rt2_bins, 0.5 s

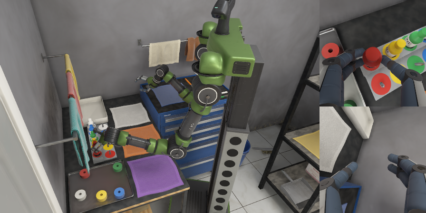R 538 -339 231, 91 -19 -37, 37 -8 93, 60, tips 0 -39 146, 12 38 147, -12 38 147. L 672 202 106, 64 0 -77, 0 -100 0, 29, tips 0 23 144, 12 -23 146, -12 -23 146. Base. Camera 134 1126 1104, 14 -81 -58, -99 -17 0

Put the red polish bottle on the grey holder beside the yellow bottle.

0 128 128 128 128 128 128 134 128 128 128 128 128 128 128 128 128 129 129 125 128 128 128 227 128 128 128 128 128 128 128 128 128 128 128 128
